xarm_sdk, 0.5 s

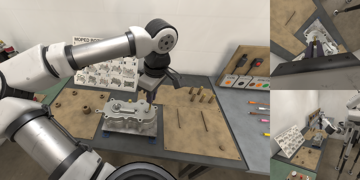R 551 -14 1046, 0 0 -100, -87 50 0, 12. Base. Camera 251 10 1388, 70 8 -71, 12 -99 0
arm.set_servo_cartesian([550.8, -14.0, 1046.1, -180.0, 0.0, -119.8])
arm.set_gripper_position(91)
base.move(0.0, 0.0, 0.0)

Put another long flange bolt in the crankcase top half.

arm.set_servo_cartesian([514.4, 20.5, 1029.8, -180.2, -0.2, -108.0])
arm.set_gripper_position(3)
